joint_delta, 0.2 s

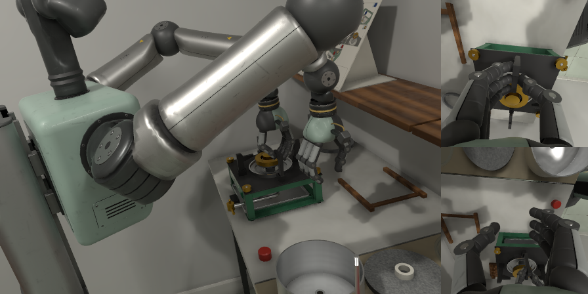R joints 130 35 -129 106 -67 27 -9, 524 -222 1022, -1 0 -100, -96 27 1, 51, tips 0 -35 145, 23 33 146, 0 34 147, -23 33 147. L joints 114 5 -111 87 -72 21 148, 554 -15 1000, 7 -1 -100, -92 38 -7, 4, tips 0 12 144, 23 -9 147, 0 -9 146, -23 -10 146. Torso joints 719. Base. Camera -71 -751 1448, 47 80 -38, 81 -56 -17

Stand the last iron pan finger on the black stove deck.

R500499501500500501501501t500500500i500500501m500500500r500500499 L521487465503502499506496t500477488i500513494m500512495r500512495 B500500500
